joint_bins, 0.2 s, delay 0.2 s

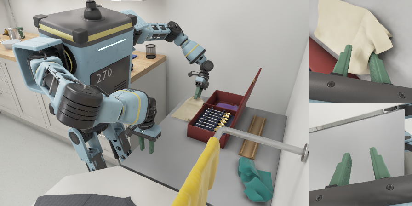R joints 102 28 -120 120 76 -64 5, 327 -109 101, 1 0 -100, -100 0 -1, 34. L joints 65 80 -98 76 141 -63 -33, 304 492 40, -1 -65 -76, 0 76 -65, 31. Torso joints 510. Base. Camera 747 -718 750, -45 73 -50, 86 51 -2

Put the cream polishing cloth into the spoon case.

128 128 128 128 128 128 128 79 128 128 129 125 129 125 126 79 128 128 128 128
